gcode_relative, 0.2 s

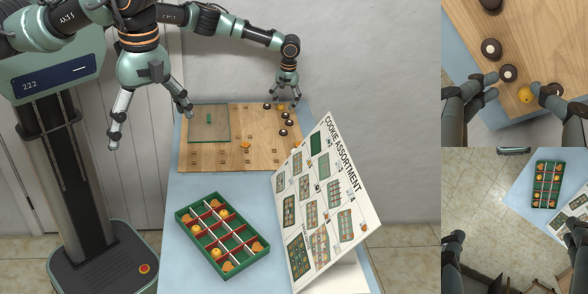R 623 -10 1347, 0 0 -100, 0 100 0, 126, tips 0 -75 146, 12 74 147, -12 74 147. L 314 755 920, 0 -1 -100, -92 -39 0, 40, tips 0 29 145, 12 -28 147, -12 -28 146. Base. Camera 1119 -285 1741, -59 51 -63, 66 75 0

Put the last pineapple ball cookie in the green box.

T1 G91 G1 X-0.4 Y-0.1 Z-0.2
T2 G91 G1 X-25.5 Y23.8 Z-7.6 A-0.2 B0.1 C1.9 S39.5
